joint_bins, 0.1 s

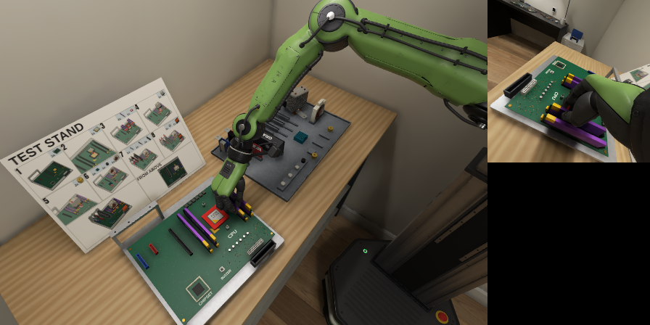R joints -49 105 87 15 109, 453 -481 60, 1 20 -98, 100 7 2, 2, tips 16 37 124, 26 55 126, 6 54 125, -10 43 56. Torso joints 691. Base. Camera 685 -167 730, -41 -48 -78, -76 65 0

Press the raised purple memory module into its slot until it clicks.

128 128 128 129 127 14 128 128 128 128 129 128 128 129 128 128 128 128 128 128 128 128
